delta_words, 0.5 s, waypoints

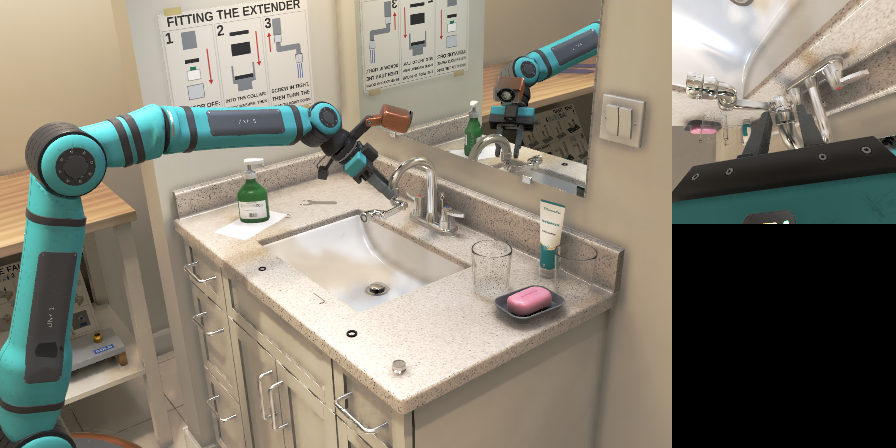R 85 606 1541, 68 73 -1, 2 -1 100, 35. Base. Camera 733, -2 41 91, 100 6 0

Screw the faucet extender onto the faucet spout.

R right 6 down 3 away 10 tipnear 5 cw 54 tipright 9 B500500500
